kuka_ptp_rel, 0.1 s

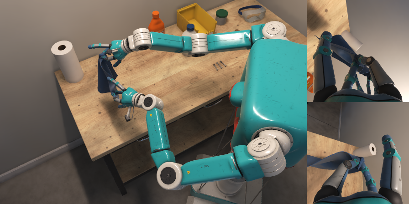R joints 78 5 -20 58 9 -71 113, 723 -28 1263, 84 12 -52, 21 -97 12, 0, tips 0 -2 124, 75 0 123, 0 11 124, -75 0 122. L joints 57 31 -52 95 5 -57 -36, 650 73 1151, 92 -25 -29, 30 94 14, 0, tips 0 5 124, 79 0 121, 0 -3 127, -79 0 121. Torso joints 570. Camera 240 684 2070, 20 -54 -82, -96 -29 -5

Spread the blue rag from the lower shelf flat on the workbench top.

R: PTP_REL {A1 -0.49, A2 0.59, A3 0.20, A4 -2.16, A5 2.79, A6 3.35, A7 -4.50}
L: PTP_REL {A1 2.63, A2 1.91, A3 -1.10, A4 -0.58, A5 7.85, A6 -0.03, A7 -3.43}
